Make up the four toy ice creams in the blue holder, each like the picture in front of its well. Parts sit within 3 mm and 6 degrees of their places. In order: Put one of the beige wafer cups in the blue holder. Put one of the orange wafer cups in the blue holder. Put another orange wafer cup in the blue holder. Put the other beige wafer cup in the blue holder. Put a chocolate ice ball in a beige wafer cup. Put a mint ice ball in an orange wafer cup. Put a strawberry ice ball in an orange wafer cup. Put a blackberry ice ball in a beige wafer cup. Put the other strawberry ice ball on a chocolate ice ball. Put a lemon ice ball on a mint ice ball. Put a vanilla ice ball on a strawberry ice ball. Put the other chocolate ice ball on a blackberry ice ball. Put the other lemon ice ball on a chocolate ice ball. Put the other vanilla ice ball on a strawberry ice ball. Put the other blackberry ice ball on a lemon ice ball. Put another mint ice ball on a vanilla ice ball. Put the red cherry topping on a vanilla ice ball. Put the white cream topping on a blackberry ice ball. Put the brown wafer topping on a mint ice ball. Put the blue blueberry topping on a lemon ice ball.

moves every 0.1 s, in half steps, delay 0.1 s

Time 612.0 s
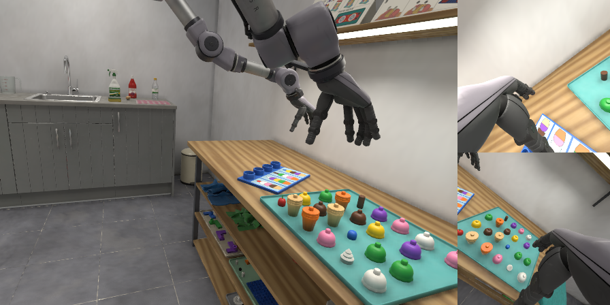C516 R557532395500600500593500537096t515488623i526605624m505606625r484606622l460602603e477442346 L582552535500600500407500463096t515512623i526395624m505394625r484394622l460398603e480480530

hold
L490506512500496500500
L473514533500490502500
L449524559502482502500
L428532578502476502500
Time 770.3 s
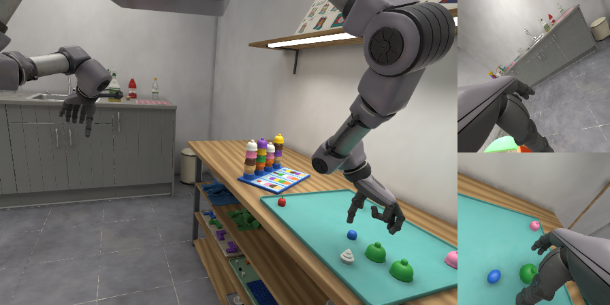C516 R601591415500600500595500470084t515498625i525596626m505596626r489540566l473537559e566486365 L381555484478597508564521426096t515512623i526395624m505394625r484394622l460398603e378509383

R509508478499502498500
R505504490
R503502495
hold
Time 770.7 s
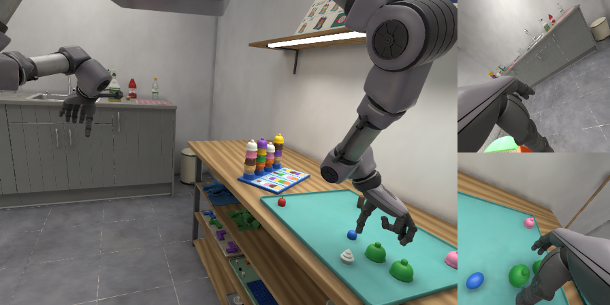C516 R604593409500600500595500468084t515498625i525596626m505596626r489540566l473537559e566485364 L381555484478597508564521426096t515512623i526395624m505394625r484394622l460398603e378509383

hold
hold
R499526503t500501500m500499500
R498550501t500505500i500497500m500495500
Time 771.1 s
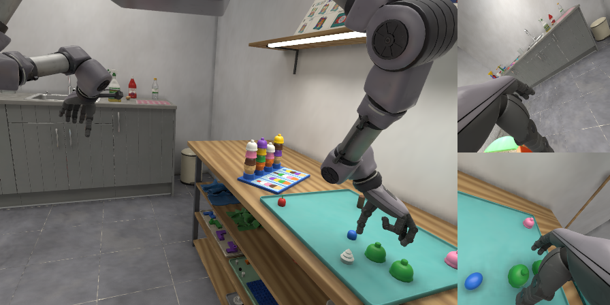C516 R604593408500600500595500468084t515498625i525596626m505596626r489540566l473537559e566485363 L381555484478597508564521426096t515512623i526395624m505394625r484394622l460398603e378509383

R496554501t500508500i499494500m500492500
R500546500t500510500i499491500m500490500
R502532499t500510500i499491500m500490500
R500520500t500511500i499491500m500489500
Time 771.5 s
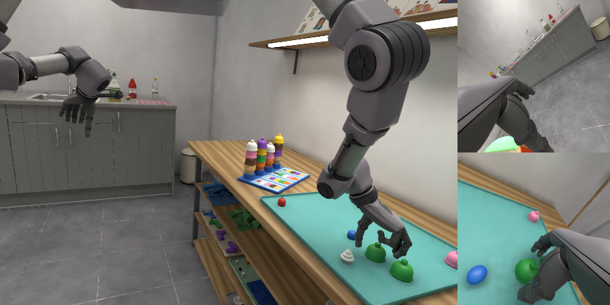C516 R604604409500600500595500469069t515505625i524590626m505589626r489540566l473537559e559494368 L381555484478597508564521426096t515512623i526395624m505394625r484394622l460398603e378509383

Rt500510500i499491500m500489500
R502502499t500510500i499491500m500489500
Rt500508500i499490500m500494500
Rt500497499i499494499m500499499
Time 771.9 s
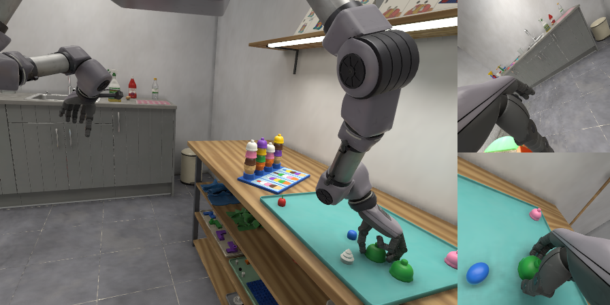C516 R604606409500600500595500469044t515517625i523578626m505575626r489540566l473537559e558496369 L381555484478597508564521426096t515512623i526395624m505394625r484394622l460398603e378509383

Rt500501499i500498499m500497499
Rt501506499i500498499m500496499r500500498l500501499
Rr500500497l500500498
Rl500500497
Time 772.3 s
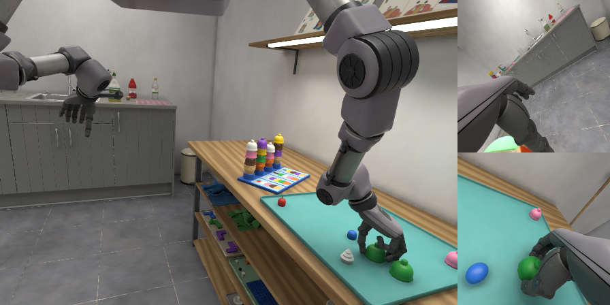C516 R604606409500600500595500468042t515516624i523574625m505573625r489540565l473538559e558496369 L381555484478597508564521426096t515512623i526395624m505394625r484394622l460398603e378509383

R500496500r500500497
R500478500l500501498
R499454503t500505499r500501498
R498428511500494500500
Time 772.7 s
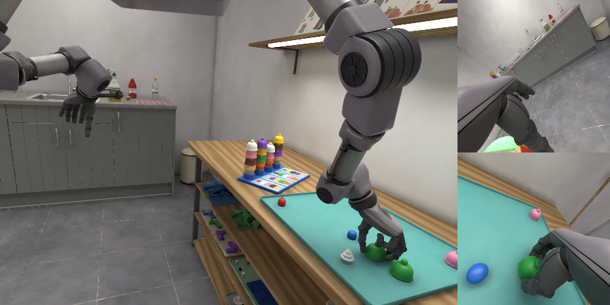C516 R604606409500600500595500468042t515517624i523574625m505574626r489540562l473538556e559494368 L381555484478597508564521426096t515512623i526395624m505394625r484394622l460398603e378509383

R491416529501488502500
R478428567499472503500
R468450604498456501500
R459462624500450500500
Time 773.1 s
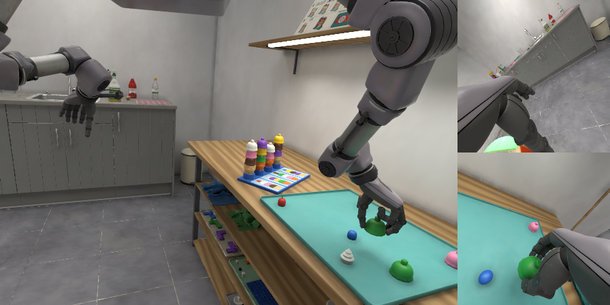C516 R602589416500600500598500479042t515517624i523574625m505574626r488541560l473538555e567483364 L381555484478597508564520426096t515512623i526395624m505394625r484394622l460398603e378509383

R459464628502448499500
R460466625502448499500
R461466623501448502500
R461466623501448502500
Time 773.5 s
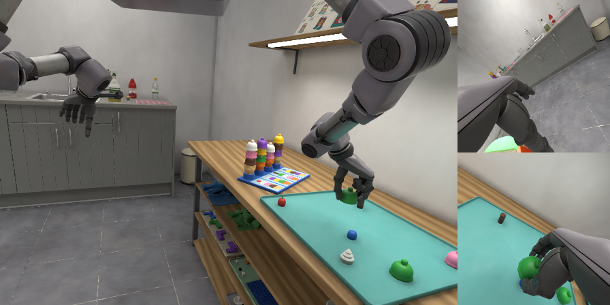C516 R594582439500600500599500512042t515517624i523574625m505574626r488541560l473538555e566490369 L381555484478597508564521426096t515512623i526395624m505394625r484394622l460398603e378509383

R463466622502448499500
R458468626502448499500
R459470622500448500500
R461468623500448500500
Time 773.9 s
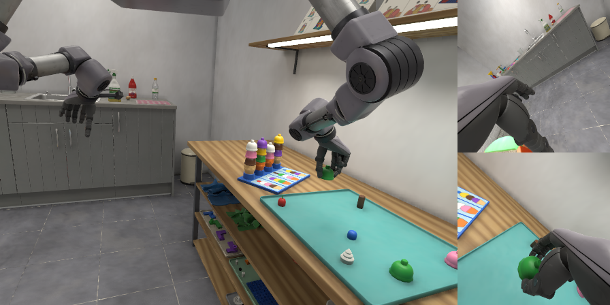C516 R584574469500600500585500553042t515517624i523574625m505574626r488541560l473538555e565499378 L381555484478597508564521426096t515512623i526395624m505394625r484394622l460398603e378509383

R462468625500448500500
R461470621500448500500
R459470624503446501500
R461472623501448502500
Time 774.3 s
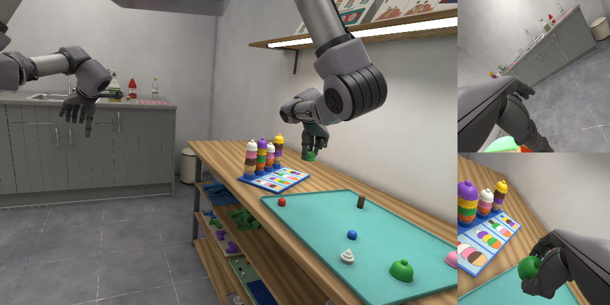C516 R576567496500600499558501582042t515517624i523574625m505574626r488541560l473538555e561509395 L381555484478597508564521426096t515512623i526395624m505394625r484394622l460398603e378509383

R463472622500448500500
R460472625502448499500
R461474621502448499500
R460476625500446500500
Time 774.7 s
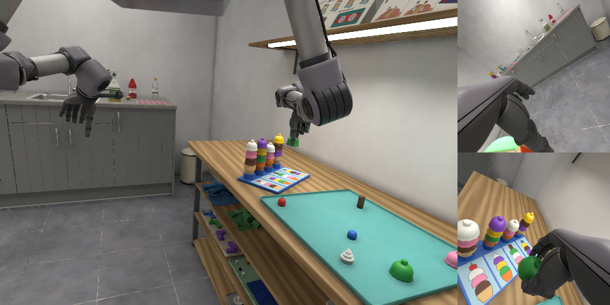C516 R567561523500600500522500597042t515517624i523574625m505574626r488541560l473538555e556515418 L381555484478597509564521426096t515512623i526395624m505394625r484394622l460398603e378509383

R460478625500448500500
R463488616502452499500
R468498604502456499500
R475504582502464499500
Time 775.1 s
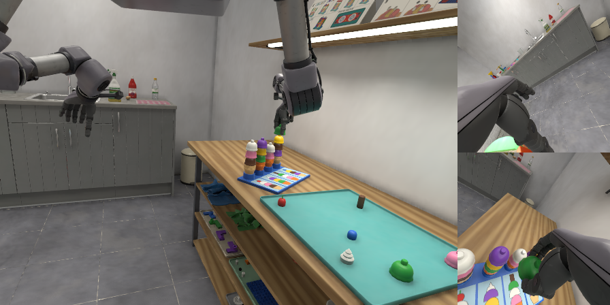C516 R559557550499600499484501599042t515517624i523574625m505574626r488541560l473538555e549513447 L381555484478597509564521426096t515512623i526395624m505394625r484394622l460398603e378509383

R481508557502476499500
R489512531499486498500
R494512515
R498506507502498499500t499505500m500496499r500500499l500500499
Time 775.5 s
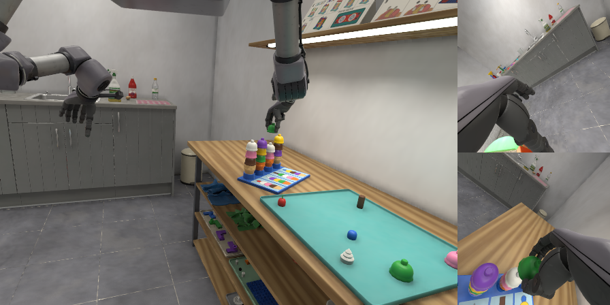C516 R554559563500600499464501593042t515517624i523574625m505574626r488541560l473538555e545507464 L381555484478597508564521426096t515512623i526395624m505394625r484394622l460398603e378509383

R501504502
hold
hold
hold
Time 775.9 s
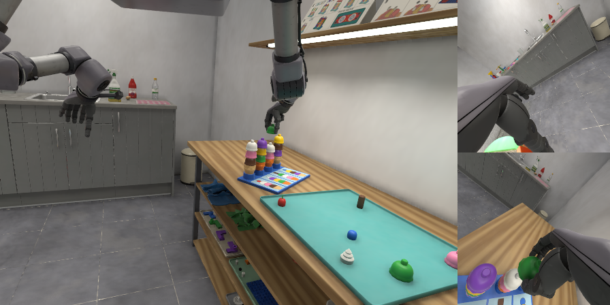C516 R554560564500600500463500593042t514517624i523574625m505574626r488541560l473538554e544506465 L381555484478597508564521426096t515512623i526395624m505394625r484394622l460398603e378509383

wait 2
R498522501
R498544501
R497546499
R500536500
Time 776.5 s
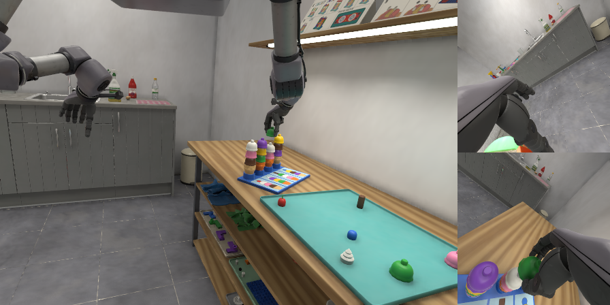C516 R554565564500600500463500593042t514517624i523574625m505574626r488541560l473538554e543506466 L381555484478597508564521426096t515512623i526395624m505394625r484394622l460398603e378509383

R501528502
R500520500
R500516500
R500514500
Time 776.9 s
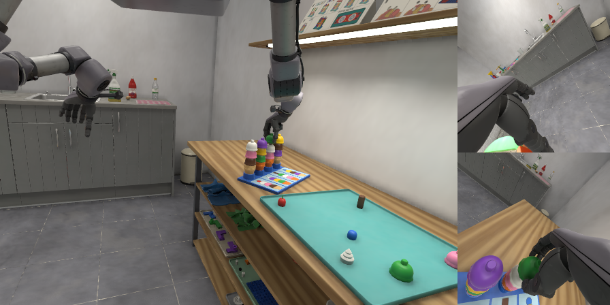C516 R554571564500600500463500593042t514517624i523574625m505574626r488541560l473538554e542505467 L381555484478597508564521426096t515512623i526395624m505394625r484394622l460398603e378509383

R500510500t501505499
R500508500
hold
hold
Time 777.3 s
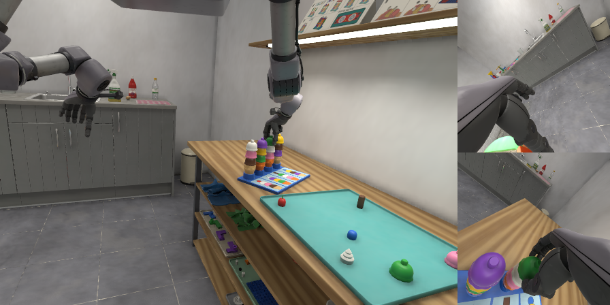C516 R554573564500600500463500593042t514517624i523574625m505574626r488541560l473538554e542505468 L381555484478597508564521426096t515512623i526395624m505394625r484394622l460398603e378509383

hold
R500502500t501504500m500497499
Rt500501500i500499500m500499500
R500504500t500499500i500501500m500501500
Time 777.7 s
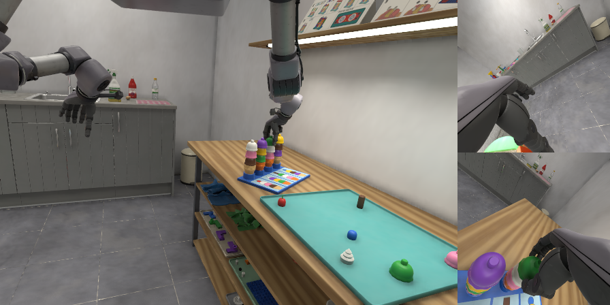C516 R554574564500600500463500593042t515517624i523574625m505573625r488541560l473538554e542505468 L381555484478597508564521426096t515512623i526395624m505394625r484394622l460398603e378509383

R499504498
R499498498t500499500i500502500m500501500
R499490498m500501500
R500470500t500497500i500503500m500503500
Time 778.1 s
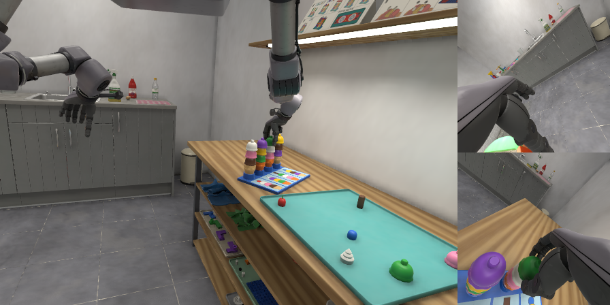C516 R554574564500600500463500593045t515515624i523575625m505575625r488541560l473538554e542505468 L381555484478597508564521426096t515512623i526395624m505394625r484394622l460398603e378509383

R501452497t500494500i501507500m500508500r500500502l500500502
R501436485t500491500i501510500m500511500r500499504l500499503
R500428464i501508500m500509500r500499505l500499504
R503448423t500496500
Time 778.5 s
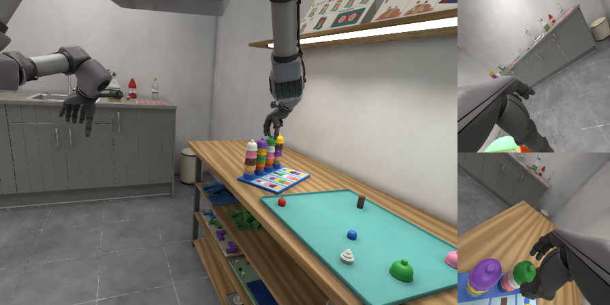C516 R554564563500600500463500593058t515510624i524582625m505582626r489541562l473538556e544507464 L381555484478597508564521426096t515512623i526395624m505394625r484394622l460398603e378509383

R504480387t500499500i500502500r500500502l500500502
R501500367
R501512365r500500501
R503534370
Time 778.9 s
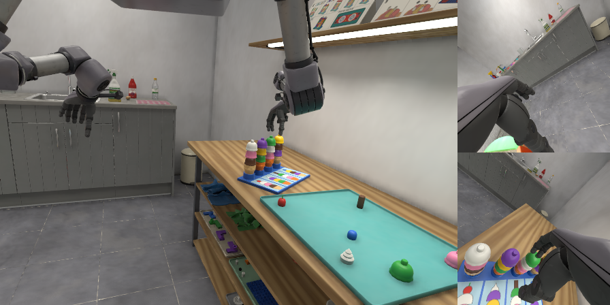C516 R554557542501600501464500593066t515506624i524587625m505587626r489540565l473538559e553514440 L381555484478597508564520426096t515512623i526395624m505394625r484394622l460398603e378509383

R502556381
R501568384
R501572386
R504574387
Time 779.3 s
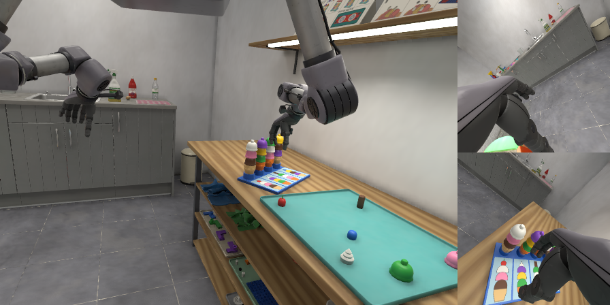C516 R554567515500600500463500593066t515506624i524587625m505587626r489540566l473538559e561513412 L381555484478597508564521426096t515512623i526395624m505394625r484394622l460398603e378509383

R503574389
R503570396
R501564404
R500552424
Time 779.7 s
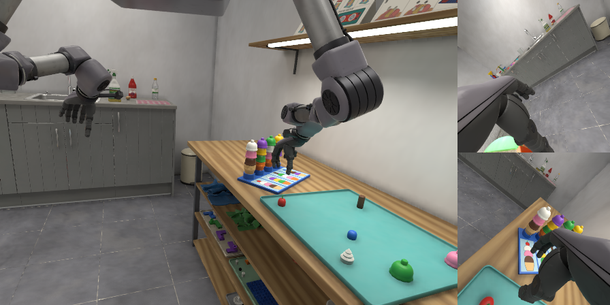C516 R555583491500600500463500593066t515506624i524587625m505587626r489540566l473538559e561508393 L381555484478597508564521426096t515512623i526395624m505394625r484394622l460398603e378509383

R500538445
R500524464
R501516478
R501510489
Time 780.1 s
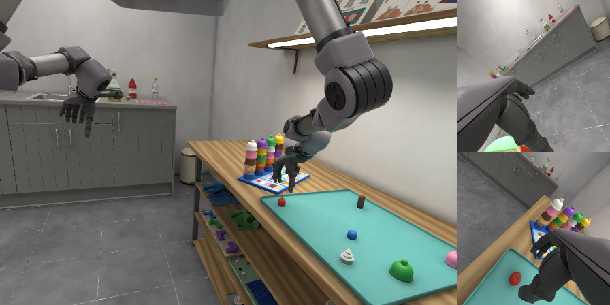C516 R555592478500600500463500593066t515506624i524587625m505587626r489540566l473538559e560505385 L381555484478597508564521426096t515512623i526395624m505394625r484394622l460398603e378509383

R501504496
hold
hold
hold
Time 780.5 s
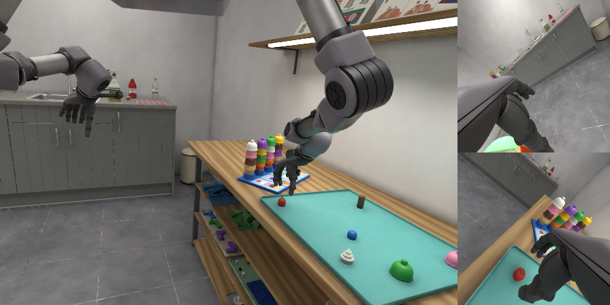C516 R555593476500600500463500593066t515506624i524587625m505587626r489540566l473538559e559505384 L381555484478597508564521426096t515512623i526395624m505394625r484394622l460398603e378509383

R498524501t500504500i500496500m500496500
R498546501t500508500i499493500m500493500
R496554501t500510500i499490500m500490500
R498546501t500511500i499490500m500490500
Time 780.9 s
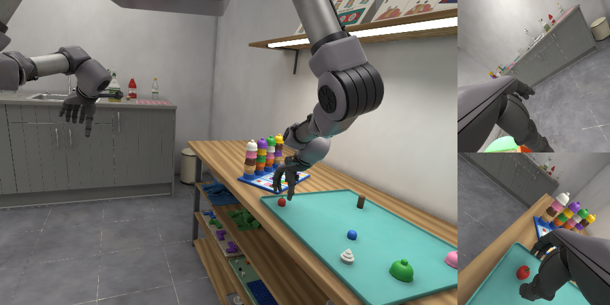C516 R555600476500600500463500593056t515511624i524582625m505582626r489540566l473538559e557508386 L381555484478597508564521426096t515512623i526395624m505394625r484394622l460398603e378509383

R500532500t500511500i499489500m500489500
R500518500t500510500i499489500m500489500
R502508499t500509500i499489500m500489500
R502504499t500509500i500495500m500494500
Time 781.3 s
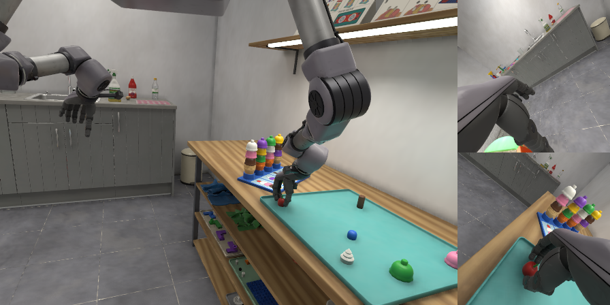C516 R555606476500600500463500593032t515523624i523570625m505570626r489540566l473538559e553511390 L381555484478597508564521426096t515512623i526395624m505394625r484394622l460398603e378509383

Rt500503500i500495500m500495500
Rt501501499i500498499m500498499
Rt501503499i500496499r500500497l500500498
R500502500t501507499i500495499m500496499
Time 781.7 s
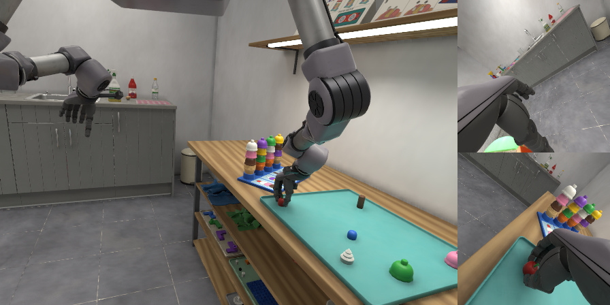C516 R555606476500600500463500593023t515526625i522564625m505564626r489540566l473538559e553511390 L381555484478597508564521426096t515512623i526395624m505394625r484394622l460398603e378509383

Rt500507499r500500497l500500497
Rt500506499r500500497
R500498500
R497482503i500497499r500501498l500501498
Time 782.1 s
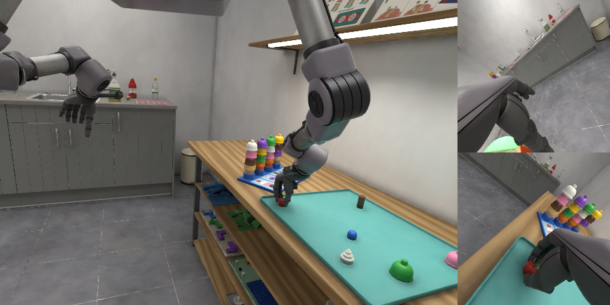C516 R555606476500600500463500593022t515526625i522564626m505563626r489540561l473538556e553511390 L381555484478597508564521426096t515512623i526395624m505394625r484394622l460398603e378509383

R496462512
R487444530500504500500
R479434549500508500500
R470426567500512500500
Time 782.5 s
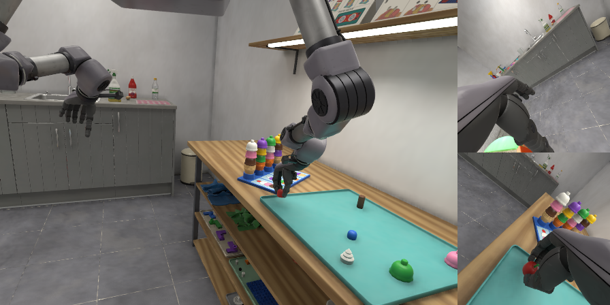C516 R553597481500600500465500594022t515526625i522564626m505563626r488541560l473539554e554510388 L381555484478597508564521426096t515512623i526395624m505394625r484394622l460398603e378509383

R467422577500514500500
R464422582500514500500
R464424582500514500500
R463422584500514500500
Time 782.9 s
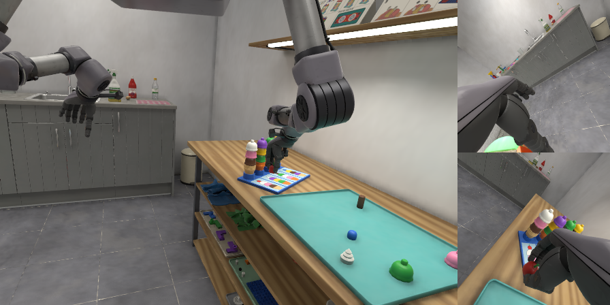C516 R546580497500600500475500597022t515526625i522564626m505563626r488541560l473539554e549514394 L381555484478597508564521426096t515512623i526395624m505394625r484394622l460398603e378509383

R463424584500514500500
R463426584500514500500
R463430584500514500500
R464434582500514500500
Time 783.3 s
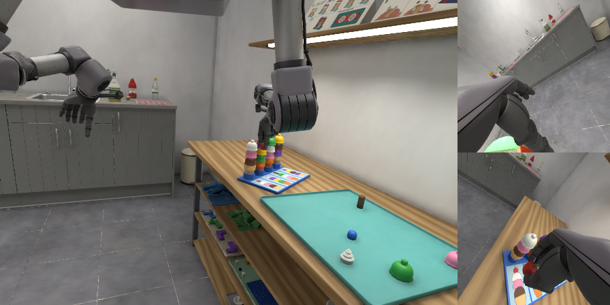C516 R538564515500600500486500599022t515526625i522564626m505563626r488541560l473539554e537520409 L381555484478597508564521426096t515512623i526395624m505394625r484394622l460398603e378509383

R466440575500512500500
R474454560500510500500
R480468547500508500500
R486486532
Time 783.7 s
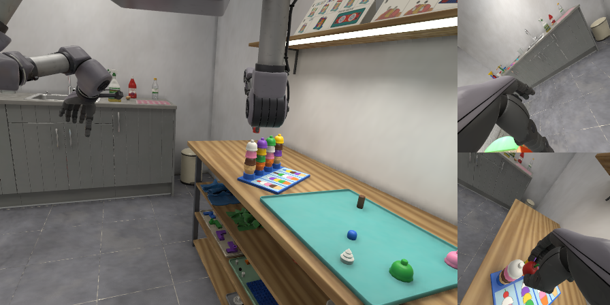C516 R531552530500600500494500600022t515526625i522564626m505563626r488541560l473539554e525522427 L381555484478597509564521426096t515512623i526395624m505394625r484394622l460398603e378509383

R490496520500504500500
R497502510
R499502504
hold
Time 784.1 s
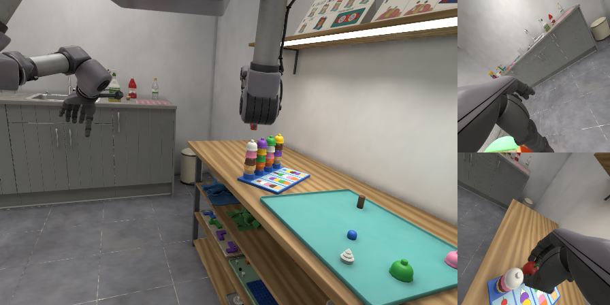C516 R530551534500600499497501600022t515526625i522564626m505563626r488541560l473539554e521522433 L381555484478597508564521426096t515512623i526395624m505394625r484394622l460398603e378509383

hold
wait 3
R501522502
R501544504
R501546502
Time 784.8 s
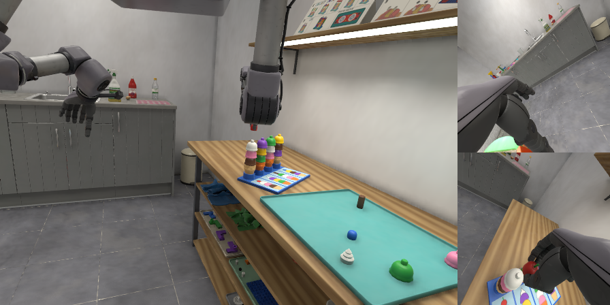C516 R530553535500600500497500600022t515526625i522564626m505563626r488541560l473539554e521522433 L381555484478597508564521426096t515512623i526395624m505394625r484394622l460398603e378509383

R500538500502500499500
R500530500
R498522501
R499516503
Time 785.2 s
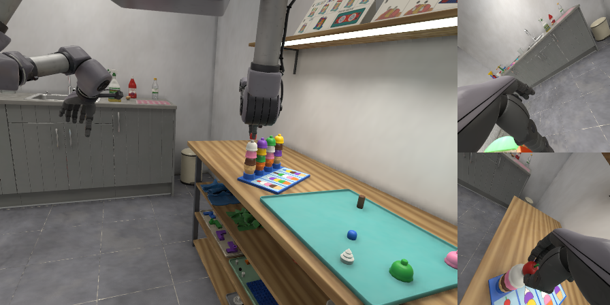C516 R530562535500600500497500600022t515526625i522564626m505563626r488541560l473539554e521522431 L381555484478597508564521426096t515512623i526395624m505394625r484394622l460398603e378509383

R500514500
R500510500
R500506500
R500504500
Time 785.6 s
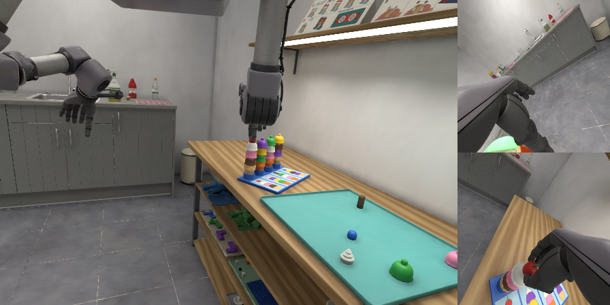C516 R530565535500600500497500600022t515526625i522564626m505563626r488541560l473539554e521522431 L381555484478597508564521426096t515512623i526395624m505394625r484394622l460398603e378509383

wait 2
Rt500503499i500499499m500499499
R499504498t500499500i500500501m500499500
R499506498i500501500m500501500
hold
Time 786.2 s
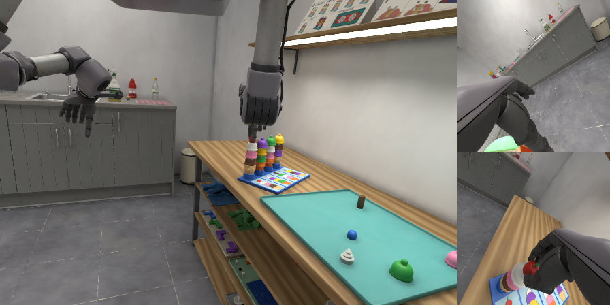C516 R530565535500600500497500600023t515525625i522564626m505563626r488541560l473539554e521522431 L381555484478597508564521426096t515512623i526395624m505394625r484394622l460398603e378509383

R500498500t500499500i500501499m500502500
R500488500i500502500m500502500
R500470500t500495500i500505500m500505500
R503454495500502500500t500493500i501508500m500509500r500499503l500499503
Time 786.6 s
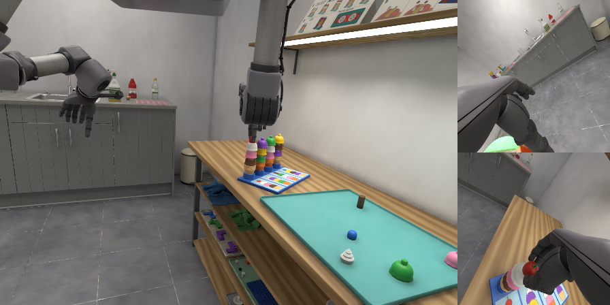C516 R530564535500600500497500600027t514524625i522566625m505566626r488541560l473539554e521522431 L381555484478597508564521426096t515512623i526395624m505394625r484394622l460398603e378509383

R513446470500514500500t500491500i501510500m500511500r500499504l500499504
R526452439498526501500t501491500i501511500m500511500r500499504
R538476405498538501500t501490500i501511500m500511499r500500503l500500502
R548500385500548500500t500489500i501511500m500511499l500500502
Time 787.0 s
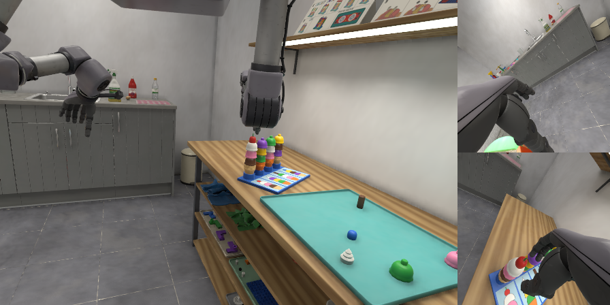C516 R533553526500600500510500599050t515514625i523579625m505579626r489540564l473538558e521522426 L381555484478597508564521426096t515512623i526395624m505394625r484394622l460398603e378509383

R550522373500552500500t500490500i501509500m500510500
R549534376499552498500t500495500m500506500r500500501
R548538380497550499500
R548540380498550501500
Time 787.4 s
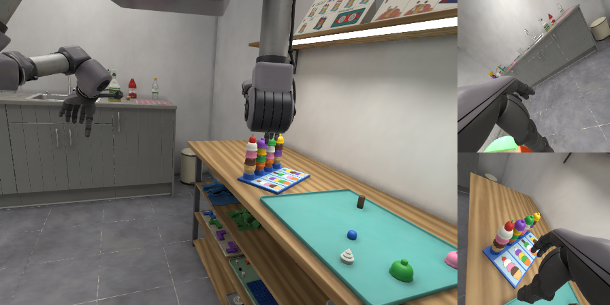C516 R544558499500600500547500588071t515503625i524589625m505590625r489540566l473538560e523520400 L381555484478597508564520426096t515512623i526395624m505394625r484394622l460398603e378509383

R551542377500550500500
R549542378500552500500
R548542380500552500500
R547542383499550498500
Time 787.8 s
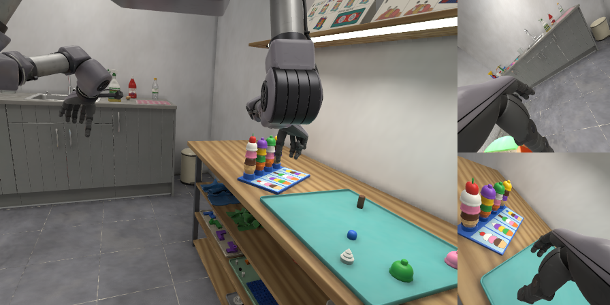C516 R555567473499600500576500565071t515503625i524589625m505590625r489540566l473538560e528511378 L381555484478597508564520426096t515512623i526395624m505394625r484394622l460398603e378509383

R548544380497550499500
R548544380498550501500
R548544385500550500500
R547546383500550500500
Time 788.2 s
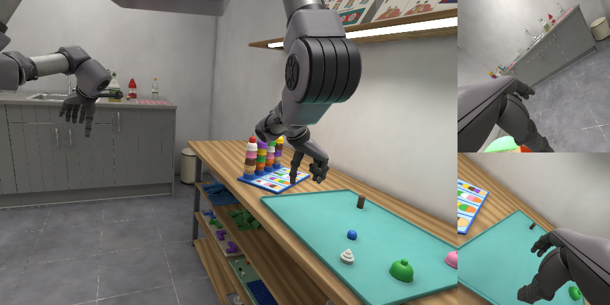C516 R565576447500600500595500532071t515503625i524589625m505590625r489540566l473538560e535500364 L381555484478597508564520426096t515512623i526395624m505394625r484394622l460398603e378509383

R548548380500552500500
R548546380500550500500
R545544390500546500500
R540540400498542501500
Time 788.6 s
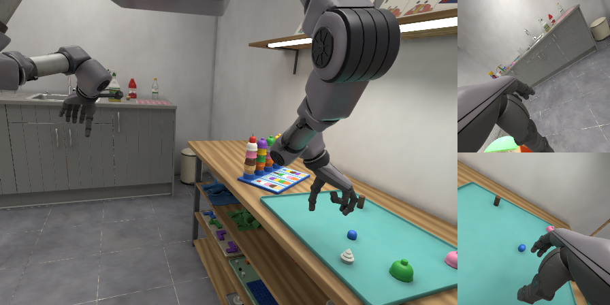C516 R575586421500600501600500496071t515503625i524589625m505590625r489540566l473538560e542491357 L381555484478597508564521426096t515512623i526395624m505394625r484394622l460398603e378509383

R533532421497536499500
R523522442499526498500
R515516463500516500500
R511510475498510501500
